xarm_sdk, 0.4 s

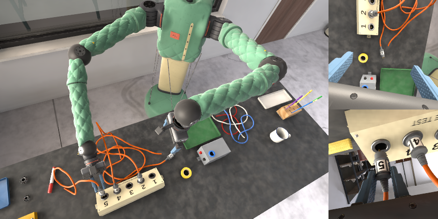R 1142 -243 968, 79 54 -29, -57 82 0, 27. L 925 36 1274, 6 -13 -99, -91 -42 0, 110. Camera 1223 -14 1986, -51 0 -86, -18 98 11
right.set_servo_cartesian([1141.6, -242.8, 967.9, 179.8, 72.9, -145.5])
right.set_gripper_position(212)
left.set_servo_cartesian([924.7, 35.7, 1273.9, 179.9, -8.3, -65.0])
left.set_gripper_position(850)

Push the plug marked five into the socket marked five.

right.set_servo_cartesian([1142.0, -238.9, 961.5, 183.5, 72.8, -141.3])
right.set_gripper_position(0)
left.set_servo_cartesian([924.6, 36.1, 1273.9, 179.9, -8.3, -65.0])
